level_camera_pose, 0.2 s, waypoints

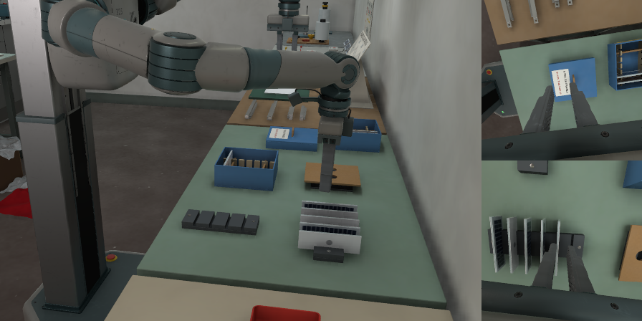R 200 464 1010, -1 100 1, 24 -1 97, 20. L 152 319 1596, 0 100 -1, 99 0 -15, 30. Base. Camera 557, 1 38 93, 100 -2 0
R550616502499600501524499597020 L538580649500600499599500485030 B500500500

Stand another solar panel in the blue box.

R553621500500600500516500599020
